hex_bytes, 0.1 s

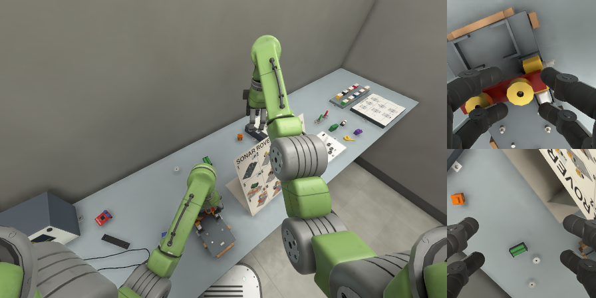R 120 472 513, 0 100 0, 1 0 -100, 74, tips 18 -45 146, 18 45 147, -18 45 147, -18 -45 147. L -61 707 247, 0 100 0, 97 0 24, 33, tips 19 24 147, 18 -25 146, -18 -20 145, -18 25 147. Base. Head 0 52. Camera 1590, 0 79 62, 100 0 0

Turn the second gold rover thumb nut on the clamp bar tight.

80080080080080080069080080080080080080080080080080080080080C8047CC800800800BD98008008008008008008007F1800800800800800800800800800
